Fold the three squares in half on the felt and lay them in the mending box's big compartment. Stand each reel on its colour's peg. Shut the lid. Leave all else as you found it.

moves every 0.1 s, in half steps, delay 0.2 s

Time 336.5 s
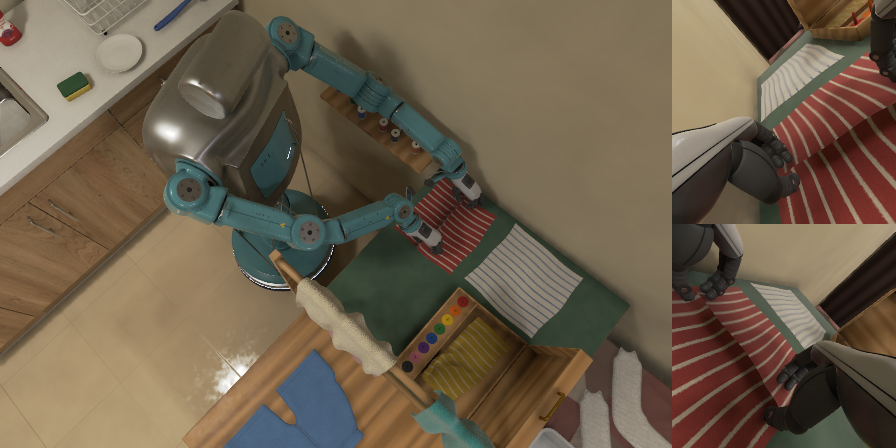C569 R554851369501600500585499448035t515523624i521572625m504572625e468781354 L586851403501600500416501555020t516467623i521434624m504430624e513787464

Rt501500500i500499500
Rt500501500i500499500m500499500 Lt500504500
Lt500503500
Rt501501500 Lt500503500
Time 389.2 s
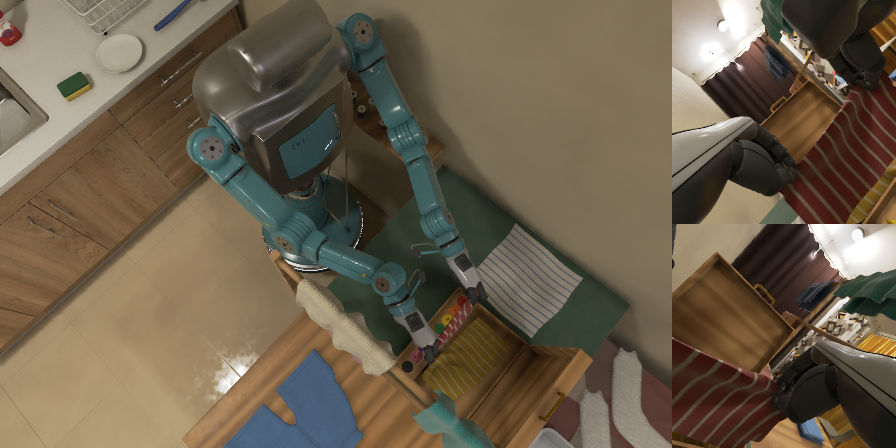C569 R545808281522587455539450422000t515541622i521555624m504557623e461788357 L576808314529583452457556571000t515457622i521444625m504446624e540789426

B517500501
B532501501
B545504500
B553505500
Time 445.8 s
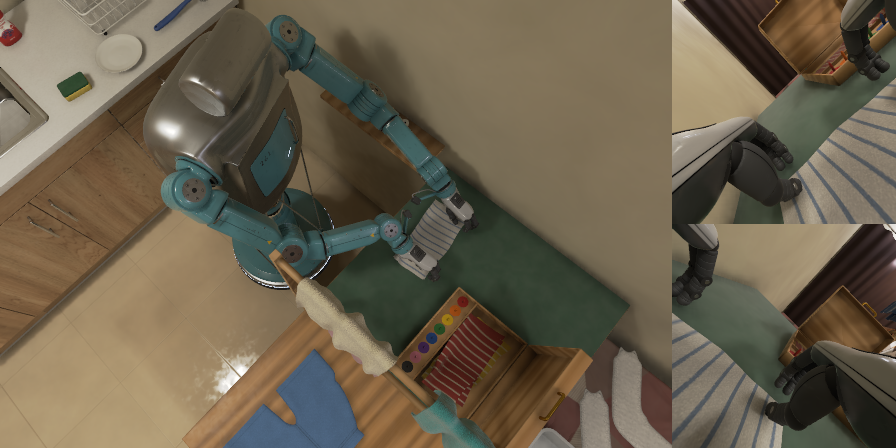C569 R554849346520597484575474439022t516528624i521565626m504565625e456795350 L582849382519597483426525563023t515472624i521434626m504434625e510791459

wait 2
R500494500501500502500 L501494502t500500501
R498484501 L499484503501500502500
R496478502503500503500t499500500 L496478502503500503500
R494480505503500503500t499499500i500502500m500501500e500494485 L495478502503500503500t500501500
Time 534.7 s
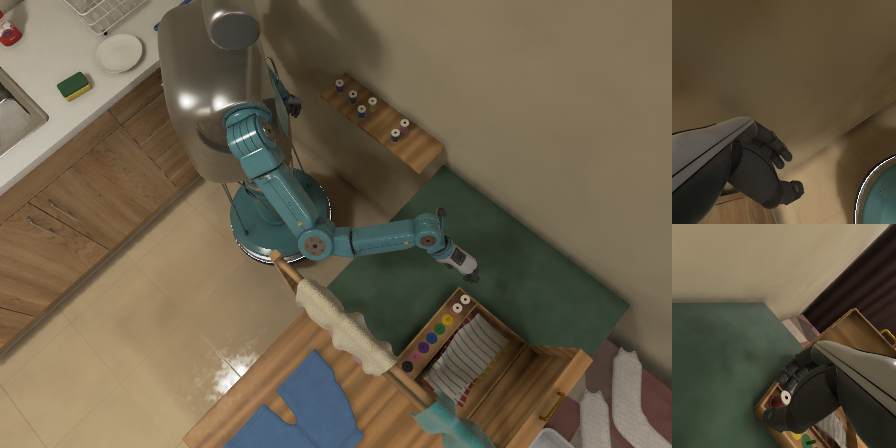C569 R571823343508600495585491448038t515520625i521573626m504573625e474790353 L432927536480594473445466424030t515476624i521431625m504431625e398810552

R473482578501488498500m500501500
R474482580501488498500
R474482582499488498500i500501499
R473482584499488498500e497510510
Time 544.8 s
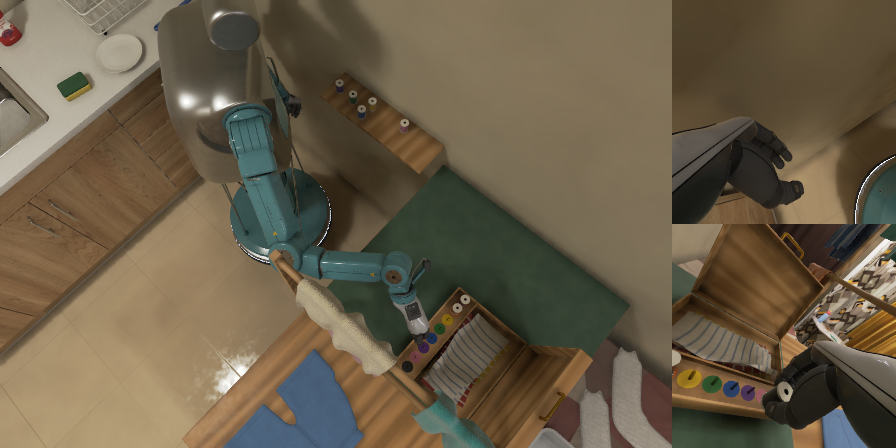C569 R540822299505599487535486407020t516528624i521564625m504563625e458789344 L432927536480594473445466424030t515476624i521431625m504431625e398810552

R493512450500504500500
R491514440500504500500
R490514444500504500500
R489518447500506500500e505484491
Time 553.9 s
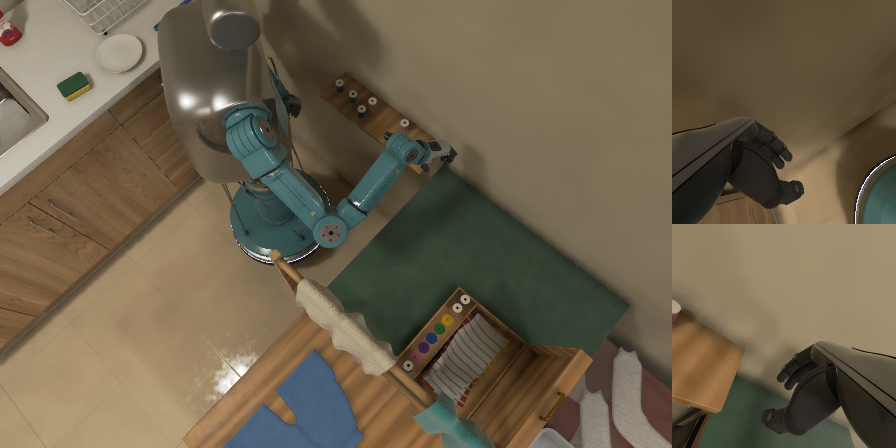C569 R557809419514599495583491554040t515519624i521575625m504574625e483791361 L432927536480594473445466424030t515476624i521431625m504431625e398810552

R476500537498462499500
R474500536499464498500
R474500536501464498500
R474498534501462498500
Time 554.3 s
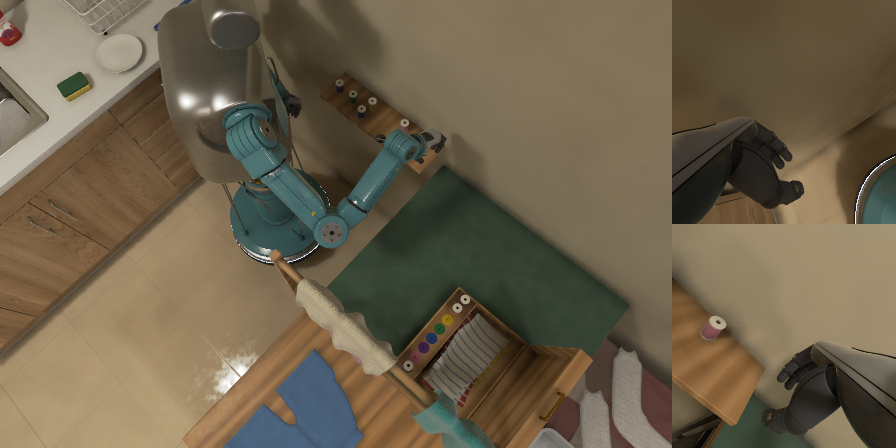C569 R552809427516599498565491575040t515519624i521575625m504574625e484790361 L432927536480594473445466424030t515476624i521431625m504431625e398810552

R474498534499462498500
R474500534498462499500
R475500533500462500500
R477500531501462498500
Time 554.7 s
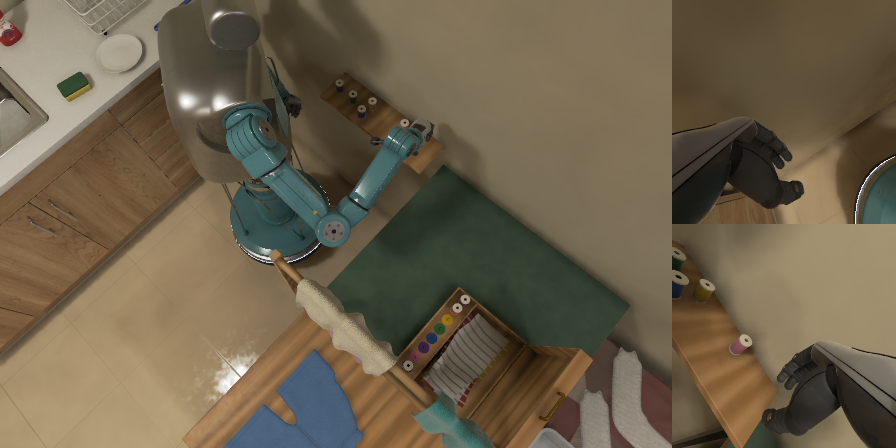C569 R547809435518598502541491591040t515519624i521575625m504574625e486789362 L432927536480594473445466424030t515476624i521431625m504431625e398810552

R480500530499462498500
R482500530499464498500
R483500531498464499500
R486500529500464500500
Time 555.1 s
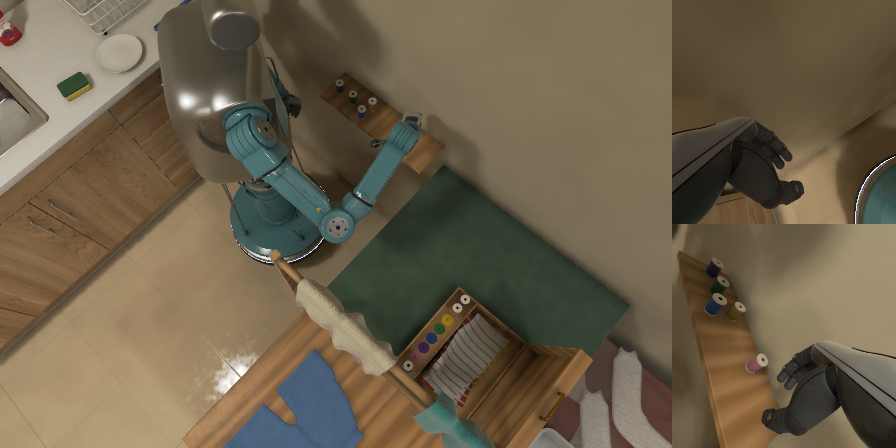C569 R542809442518598506514491599040t515519624i521575625m504574625e488789365 L432927536480594473445466424030t515476624i521431625m504431625e398810552

R488502528500468500500
R490502528500474500500
R492506529500476500500
R494508529500476500500
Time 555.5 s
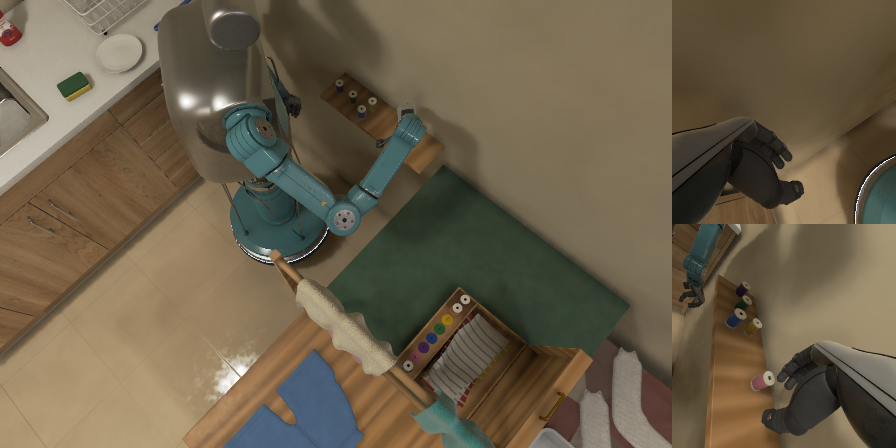C569 R540809448517598510493491599040t515519624i521575625m504574625e492788371 L432927536480594473445466424030t515476624i521431625m504431625e398810552

R499512529500478500500
R500512529500478500500
R500514529500478500500
R501512527500478500500
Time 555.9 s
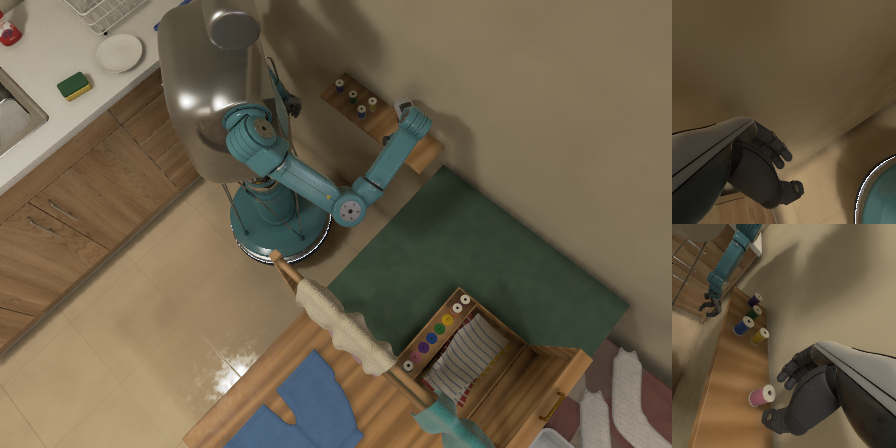C569 R539811454515598513476491597040t515519624i521575625m504574625e496788378 L432927536480594473445466424030t515476624i521431625m504431625e398810552

R500508516500486500500
hold
hold
hold
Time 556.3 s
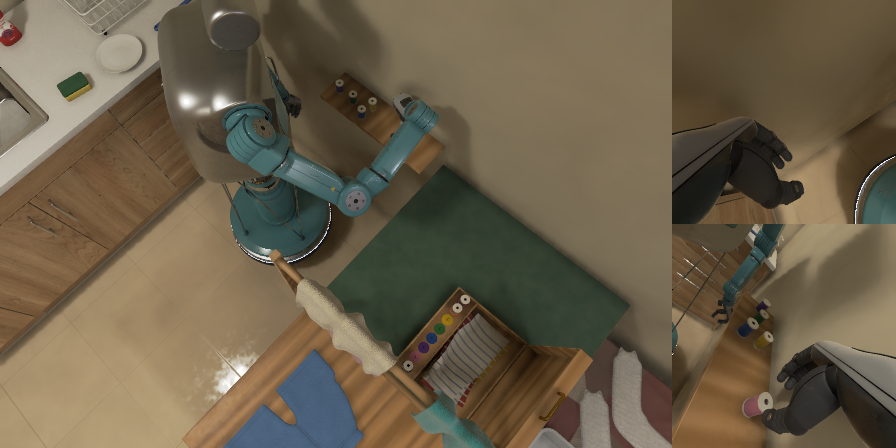C569 R539813459513598514463491593040t515519624i521575625m504574625e498788382 L432927536480594473445466424030t515476624i521431625m504431625e398810552

hold
hold
R501510498
R502520499
R502524501
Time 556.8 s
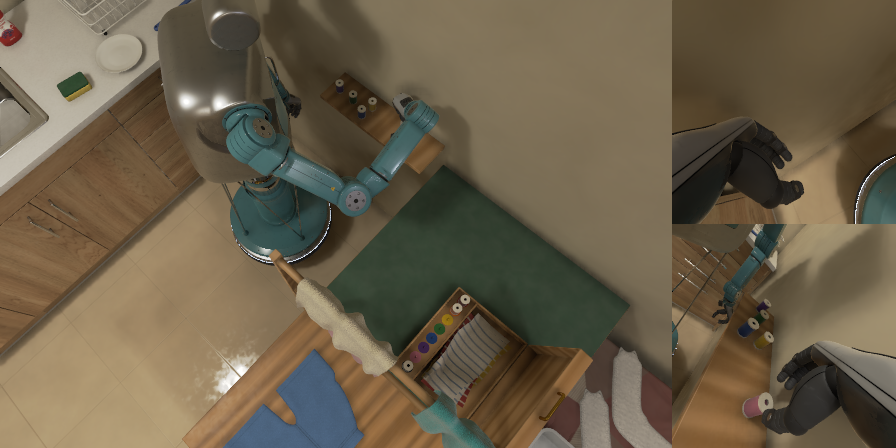C569 R539814459513598515464491593040t515519624i521575625m504574625e497788382 L432927536480594473445466424030t515476624i521431625m504431625e398810552

R499522502
R500522500
R500524500
R500524500
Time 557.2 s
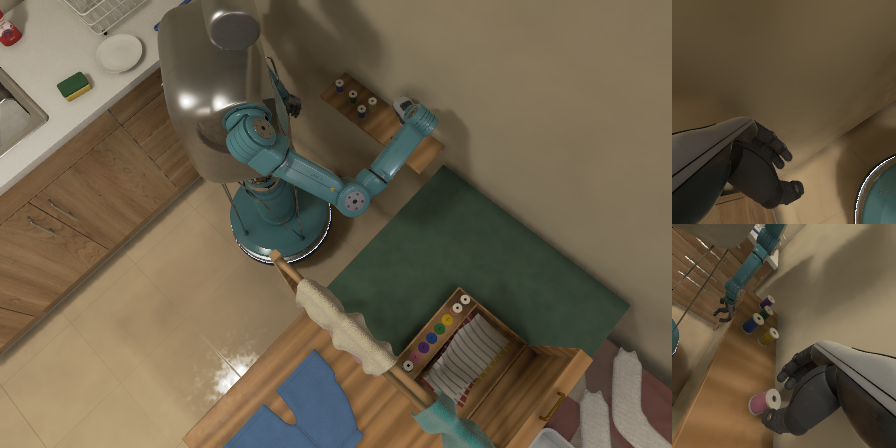C569 R539819459513598514464491593040t515519624i521575625m504574625e496789382 L432927536480594473445466424030t515476624i521431625m504431625e398810552

R500522500
hold
R500504500
hold
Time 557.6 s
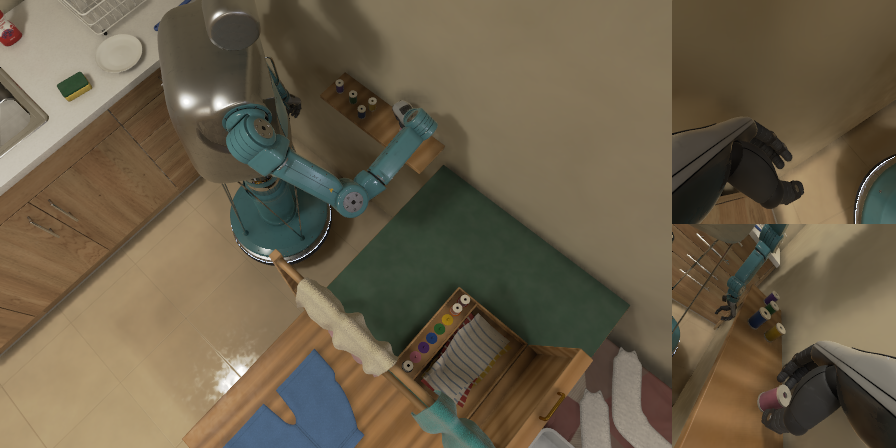C569 R539823458513598514464491593040t515519624i521575625m504574625e495791382 L432927536480594473445466424030t515476624i521431625m504431625e398810552

Rt500505500i500496500m500495500
hold
Rt500505500i500496500m500495500
Rt500504500i500496500m500495500
Rt500504500i500496500m500495500
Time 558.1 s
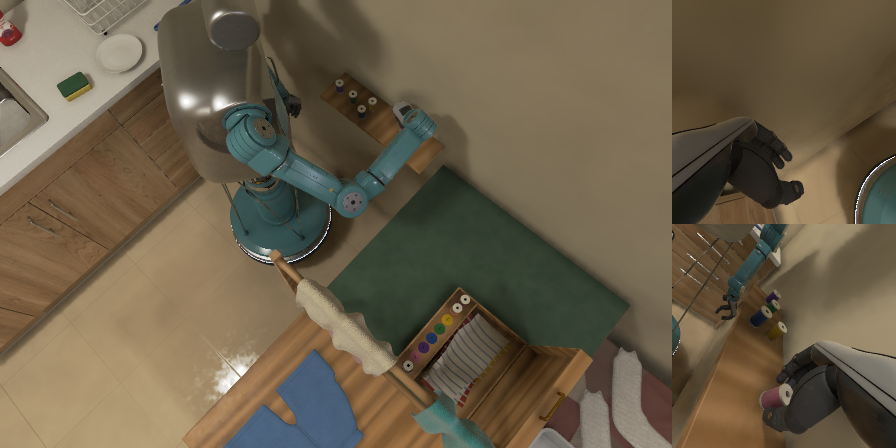C569 R539823458513598514464491593032t515523624i521571625m504570625e495791382 L432927536480594473445466424030t515476624i521431625m504431625e398810552

Rt500504500i500496500m500495500
Rt500504500i500496500m500494500
Rt499504500i500496500m500494500
Rt499499500i500496500m500500499
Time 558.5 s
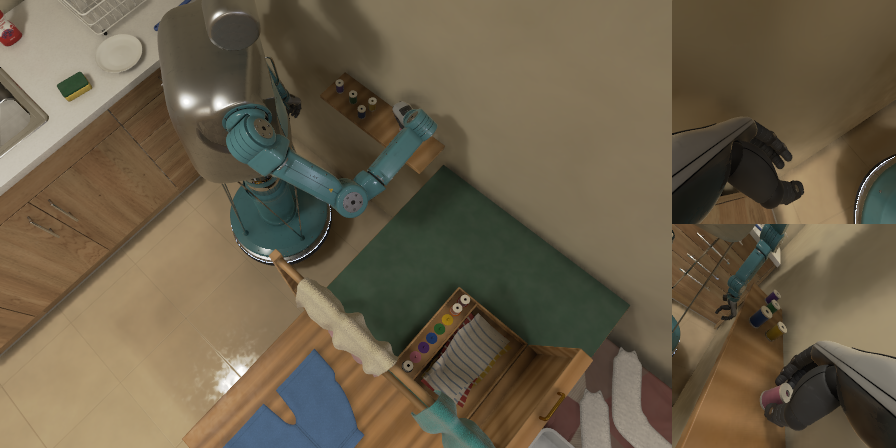C569 R539823458513598514464491593024t516527624i521567625m504565626e495791382 L432927536480594473445466424030t515476624i521431625m504431625e398810552

Ri500496500
Rt500503499i499500500m500497499
Rt501509498i500499499m500495499
hold
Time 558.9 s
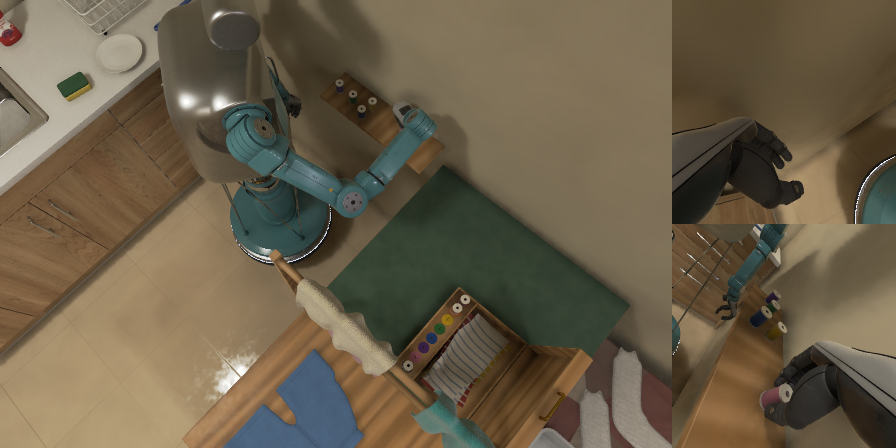C569 R539823458513598514464491593023t515526625i521563625m504564625e495791382 L432927536480594473445466424030t515476624i521431625m504431625e398810552

Ri500497499
hold
hold
R501490498500502500500
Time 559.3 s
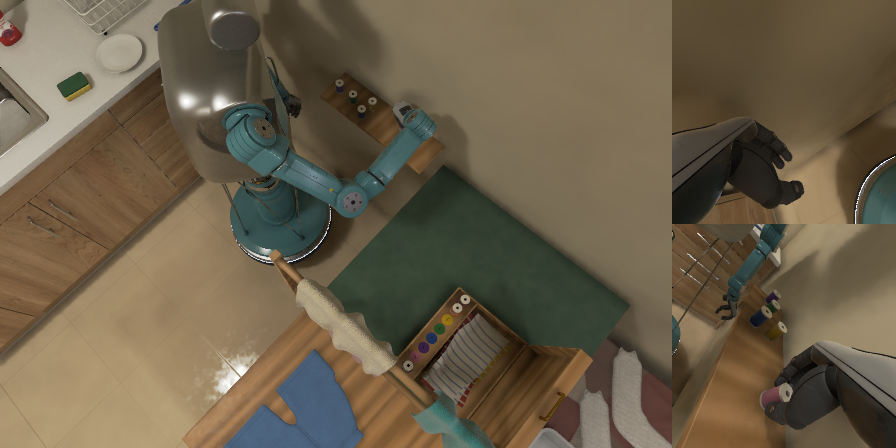C569 R539823458513598514464491593020t516528624i521564625m504563626e495791382 L432927536480594473445466424030t515476624i521431625m504431625e398810552

R499478496500506500500
R498476491500508500500
R499478489500510500500
R502482484500520500500
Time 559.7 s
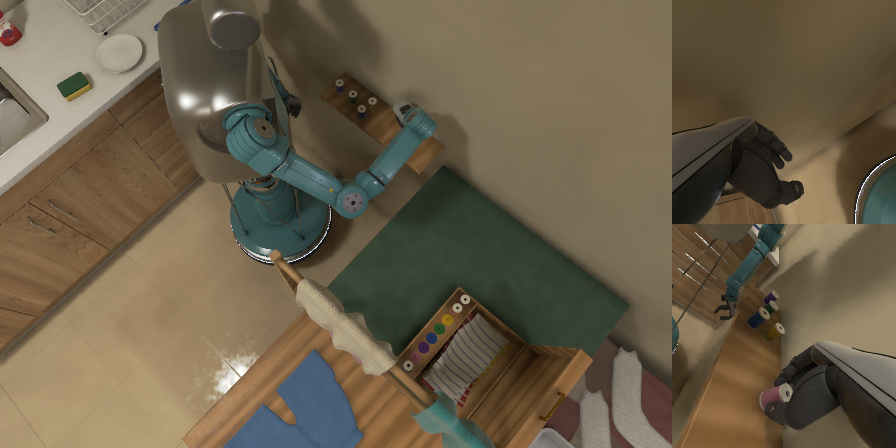C569 R539820458513598514466491594020t516528624i521564625m504563626e495790381 L432927536480594473445466424030t515476624i521431625m504431625e398810552

R504484478500530500500
R508486471500536500500
R512486464500536500500t499508498m501495498
R515490459500536500500t499509498i500496499
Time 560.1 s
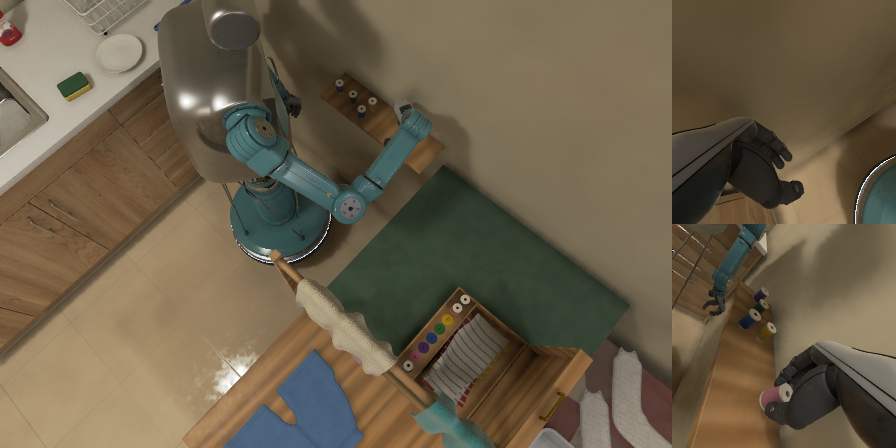C569 R539816454516598511483491598020t516528624i521564625m504563626e492790375 L432927536480594473445466424030t515476624i521431625m504431625e398810552

R518492455500538500500t499508498i500497499
R519492453500538500500
R518494455500536500500
R517498459500536500500
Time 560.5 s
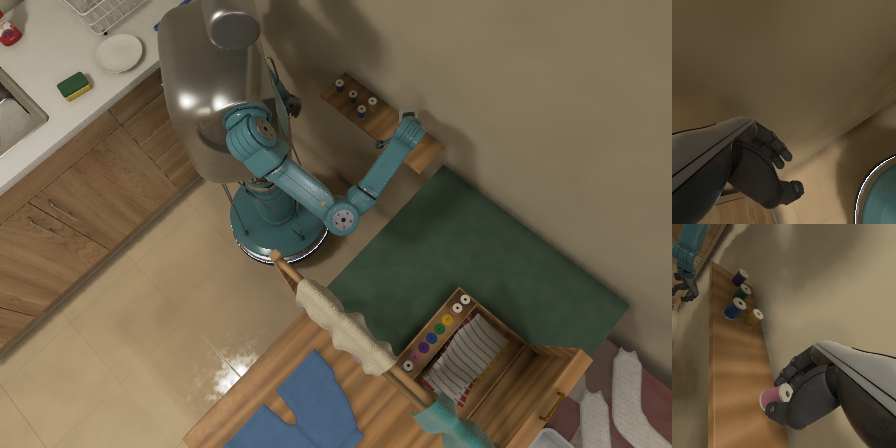C569 R543814445518598507511491599020t515528624i521563625m504562625e488790367 L432927536480594473445466424030t515476624i521431625m504431625e398810552

R519500460500538500500
R521500460500538500500
R522498463500538500500
R522498463498538499500
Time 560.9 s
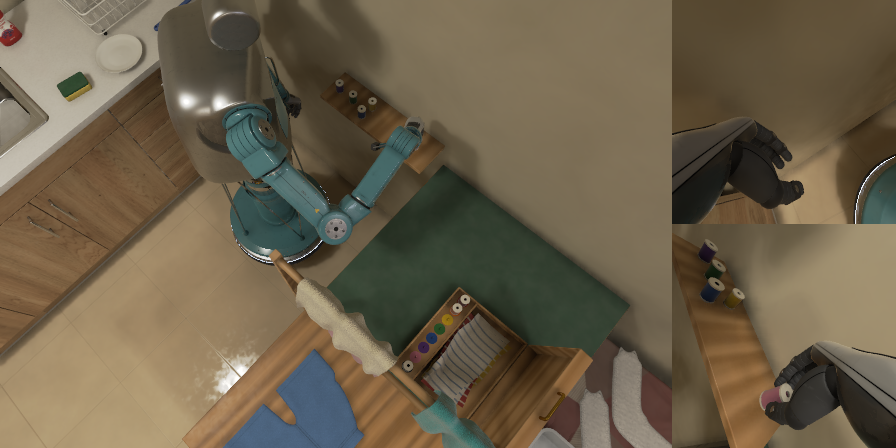C569 R547813434519598501541491591020t515528624i521563625m504562625e484790362 L432927536480594473445466424030t515476624i521431625m504431625e398810552

R523498461498538499500
R525500459500538500500
R525500459501538498500
R525500459501538498500
